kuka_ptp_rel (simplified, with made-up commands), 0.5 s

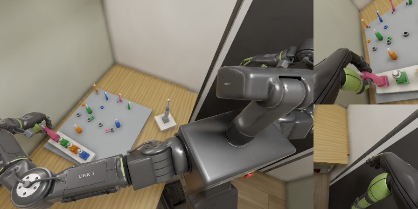R joints 68 105 -27 136 -69 78 -157, 284 -317 351, 1 0 -100, 96 29 0, 96, tips 15 -12 123, 21 106 124, 4 106 125, -13 107 122, -28 104 102. L joints 40 88 -44 58 125 -69 -67, 390 641 157, 0 0 -100, -88 48 0, 12, tips 15 -32 125, 24 -58 125, 6 -62 126, -10 -43 56, -22 -42 51. Torso joints 420. Base. Camera -83 285 848, 54 -22 -81, -31 -95 5

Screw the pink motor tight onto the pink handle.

R: PTP_REL {A1 -0.01, A2 -0.03, A3 0.08, A4 0.04, A5 0.01, A6 0.05, A7 0.07}
L: PTP_REL {A1 15.39, A2 -12.51, A3 3.55, A4 -19.19, A5 -16.10, A6 -22.37, A7 -20.60}
L: GRIP(0.0)
